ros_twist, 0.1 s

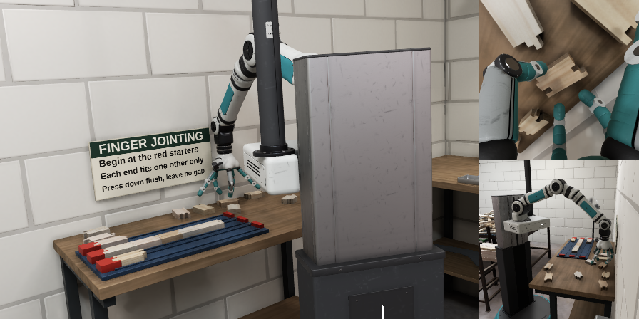R 685 197 54, 0 0 -100, 99 11 0, 60, tips 0 -38 146, 113 -36 129, 23 30 147, -22 31 147, -111 -36 131. Base. Camera -995 413 439, 98 -16 -15, -17 -98 -7

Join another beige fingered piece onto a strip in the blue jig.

twist: {linear: {x: -0.001, y: -0.004, z: 0.002}, angular: {x: 0.00, y: 0.00, z: 0.00}}
gripper: {position: 0.060}
thumb: {thumb_x: 0.000, thumb_y: 0.000, thumb_z: 0.000}
index: {index_x: 0.000, index_y: 0.000, index_z: 0.000}
middle: {middle_x: 0.000, middle_y: 0.000, middle_z: 0.000}
ring: {ring_x: 0.000, ring_y: 0.000, ring_z: 0.000}
little: {little_x: 0.000, little_y: 0.000, little_z: 0.000}
cmd_vel: {linear: {x: 0.000, y: 0.000}, angular: {z: 0.00}}
